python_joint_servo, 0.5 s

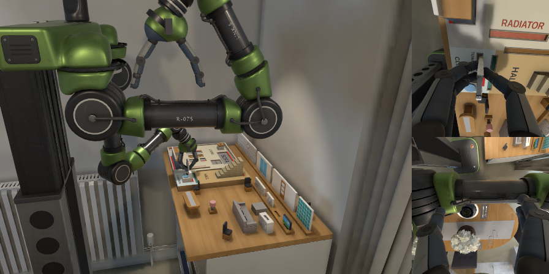R joints 4 80 131 3 109 -2, 243 -239 1493, 0 0 -100, 100 0 0, 126, tips 0 -75 146, 12 74 147, -12 74 147. L joints 39 -9 121 25 -81 142, 394 414 925, 0 0 -100, 100 -3 0, 2, tips 0 10 145, 12 -10 146, -12 -9 146. Torso joints 688. Base. Camera 168 -936 1636, 21 90 -37, 97 -22 1
right.servo_j([0.079, 1.400, 2.286, 0.053, 1.900, -0.043])
right.gripper.move(0.126)
right.move_thumb(0.000, -0.075, 0.146)
right.move_index(0.012, 0.074, 0.147)
right.move_middle(-0.012, 0.074, 0.147)
left.servo_j([0.683, -0.156, 2.116, 0.442, -1.409, 2.483])
left.gripper.move(0.002)
left.move_thumb(0.000, 0.010, 0.145)
left.move_index(0.012, -0.010, 0.146)
left.move_middle(-0.012, -0.009, 0.146)
torso.move(0.688)
base.move(0.000, 0.000, 0.000)

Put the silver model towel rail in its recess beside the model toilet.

left.servo_j([0.679, -0.170, 2.120, 0.423, -1.383, 2.502])
left.gripper.move(0.000)
left.move_thumb(0.000, -0.001, 0.140)
left.move_index(0.012, 0.000, 0.142)
left.move_middle(-0.012, 0.002, 0.141)
